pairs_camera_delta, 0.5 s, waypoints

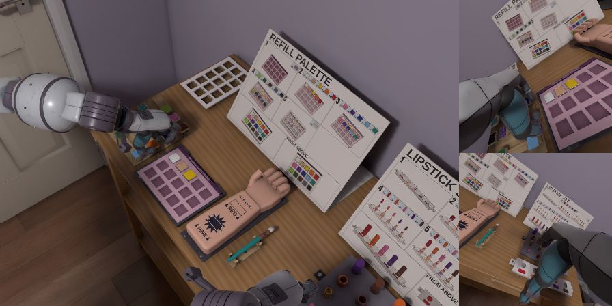R 78 303 896, 0 59 81, 83 -45 33, 119, tips 21 -14 152, 30 130 154, 6 130 155. L -197 -16 1308, 1 56 83, -79 52 -34, 16, tips 24 -33 134, 25 -84 135, 9 -54 92. Camera 1083, 0 -59 -81

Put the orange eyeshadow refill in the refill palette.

R: position x=+0 y=+0 z=+0 rotation rx=-0.1 ry=+0.1 rz=+0.0 | L: position x=-23 y=-13 z=+20 rotation rx=-2.5 ry=-0.7 rz=+0.6 grip=+1 thumb thumb_x=+0 thumb_y=+0 thumb_z=+0 index index_x=+0 index_y=+0 index_z=+0 middle middle_x=+0 middle_y=+0 middle_z=+1
